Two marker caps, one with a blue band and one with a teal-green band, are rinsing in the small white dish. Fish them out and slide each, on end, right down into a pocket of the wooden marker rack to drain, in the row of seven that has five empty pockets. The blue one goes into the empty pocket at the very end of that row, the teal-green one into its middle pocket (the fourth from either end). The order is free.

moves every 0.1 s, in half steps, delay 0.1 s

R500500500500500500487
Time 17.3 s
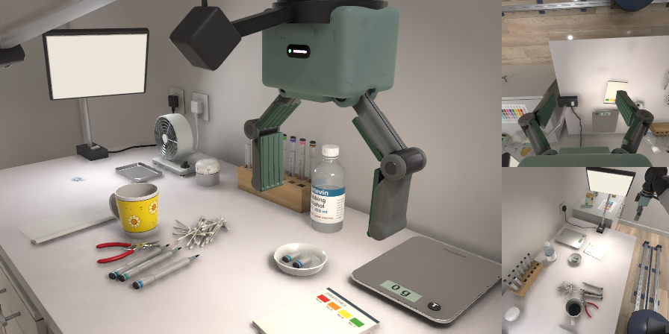C519 R511533325500600500435500576096e488486325

R502508516
R502520542501500498474
R505536578503500497500
R508550609505500493487
R510558629510500487500
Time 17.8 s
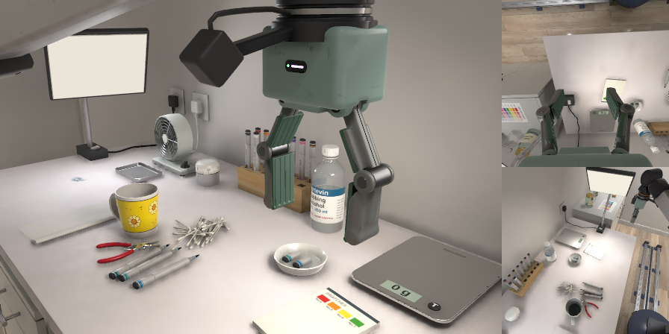C519 R512538335502600501435500576059e488490334

R511564638514500482484
R511566643519502480500
R512566645522502477485
R512568645523502475500
R512568645522500472485
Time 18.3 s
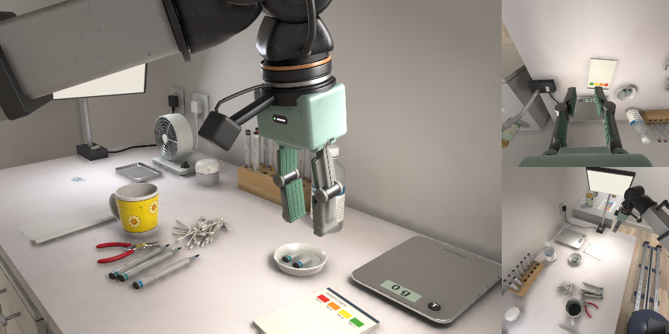C519 R514552364516598513435500576030e482503353

R511568645521500474500
R513570643523502475500
R511570643523502475500
R512572641524502473500
R510574640521500474500
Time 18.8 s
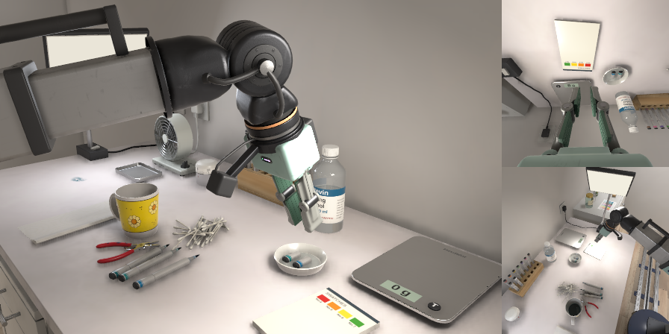C519 R517567394533590527436500577017e474519371

R512578636520500478500
R511584627516500483500
R510590614512500487500
R508586587
R505578558
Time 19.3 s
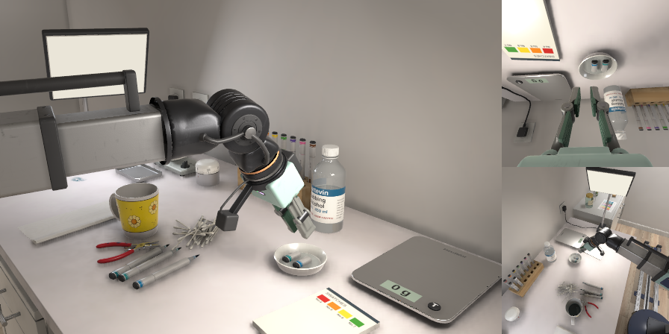C519 R518583418543583536436500577017e471534385

R503556529
hold
R500512504
hold
R500500500
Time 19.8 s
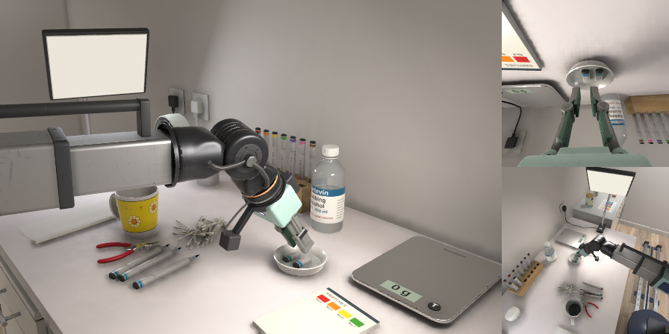C519 R519592424544582536436500577017e472544391

hold
R500504500
R500520500501498498500
R500534500501496498500
R501540498
R501536498
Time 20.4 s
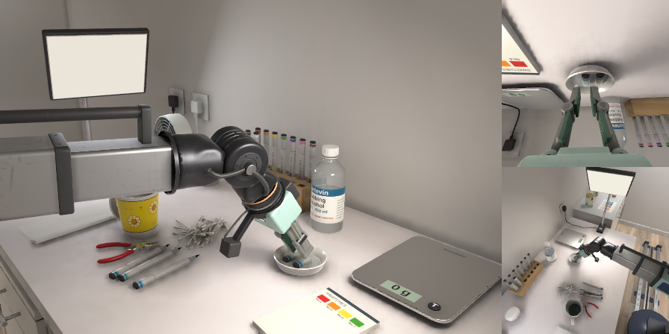C519 R519595424544582537435500576017e472546391

R500526500
R500520500
R500514500
R500510500
hold
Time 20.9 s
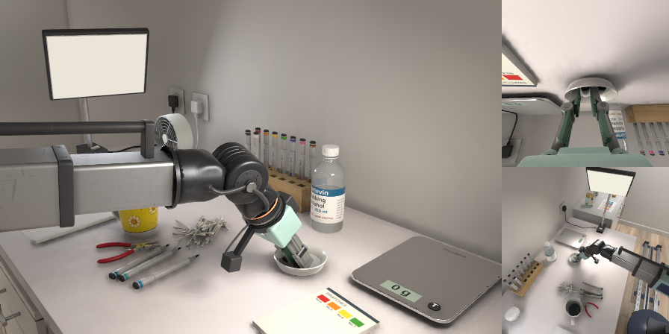C519 R519600424544582538435500576017e472551391

R500502500500500500493
R500500500
hold
hold
hold
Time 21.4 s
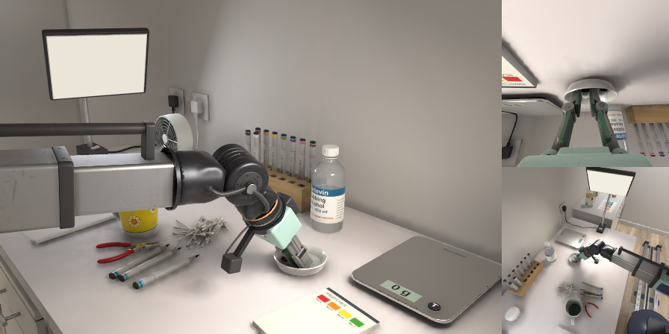C519 R519601424544582538435500576014e472551391

hold
R500500500500500500496
R500500500500500500505
hold
hold
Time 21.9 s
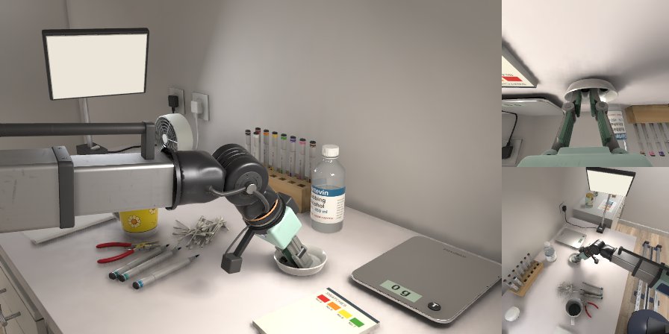C519 R519601424544582538435500576014e472551391

hold
R497474503499498502500
R491448511496494498500
R479430535485480490500
R470432559472464478500
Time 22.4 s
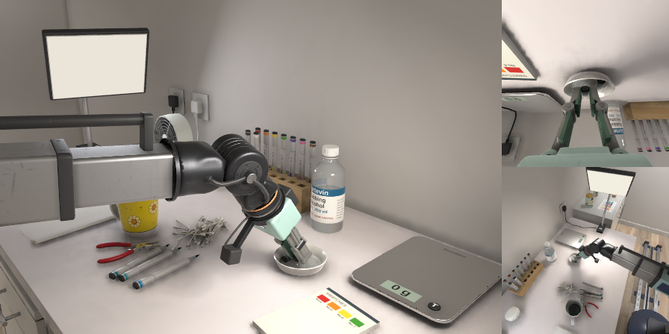C519 R518594426543582537432503573014e471546392

R470446574456444465500
R476460576446430457500
R487474570442422453500
R493480566440420450500
R498482564439420449500
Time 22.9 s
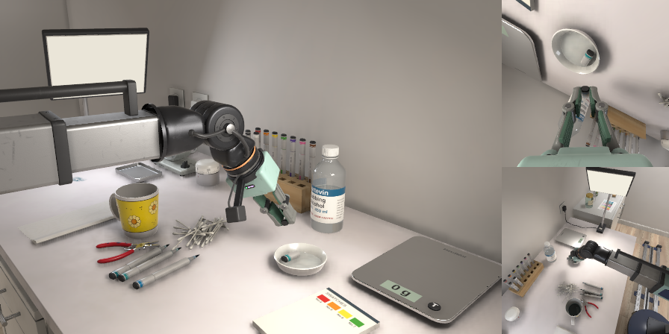C519 R513586439551581530415541533014e464540406

R500482565439420447500
R502484565439420449500
R504486564439420449500
R507486563439420449500
R508488566439418449500
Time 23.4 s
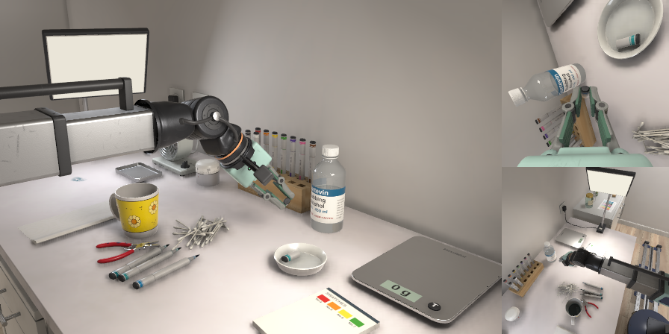C519 R513582454563571530443569455014e459541420

R510488565439418449500
R512490565439418449500
R514490566439420449500
R517492565439420447500
R518492568439420447500
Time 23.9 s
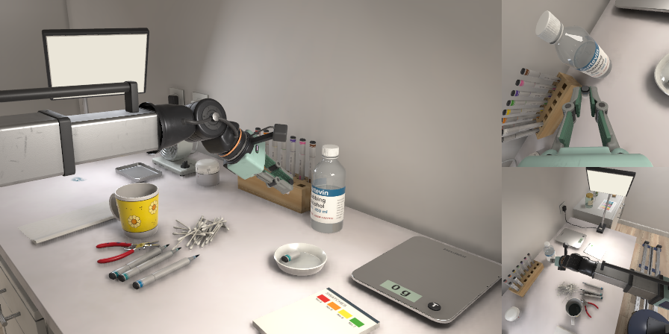C519 R516580468568562539507547412014e459544428

R521494571439420449500
R528496580443428453500
R532500586453438462500
R535510579469458475500
R531518562482476486500
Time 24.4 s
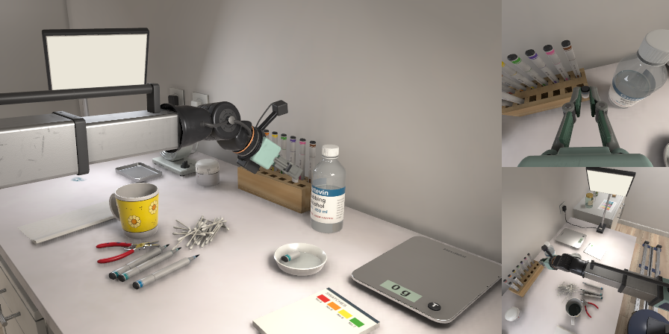C519 R521580484565558550558504419014e467546438

R522516537
hold
hold
hold
hold
